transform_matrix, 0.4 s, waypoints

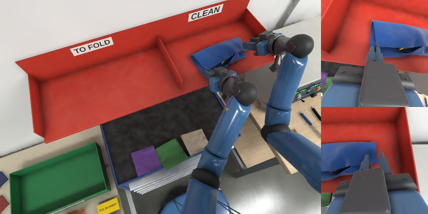R 662 -386 374, 77 2 -64, 12 -99 11, 28. L 604 -163 354, 81 -1 -58, -1 -100 0, 4. Base. Camera 244 177 991, 42 -15 -90, -38 -93 -2
right matrix: 0.632 0.118 0.766 0.662 0.157 -0.987 0.022 -0.386 0.759 0.107 -0.643 0.374; gripper: 0.028
left matrix: 0.581 -0.013 0.814 0.604 -0.003 -1.000 -0.013 -0.163 0.814 0.005 -0.581 0.354; gripper: 0.004
base: 0.000 0.000 0.000

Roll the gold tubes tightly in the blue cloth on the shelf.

right matrix: 0.580 0.258 0.773 0.651 0.398 -0.917 0.007 -0.385 0.711 0.303 -0.635 0.378
left matrix: 0.581 -0.013 0.814 0.604 -0.004 -1.000 -0.013 -0.163 0.814 0.005 -0.581 0.354
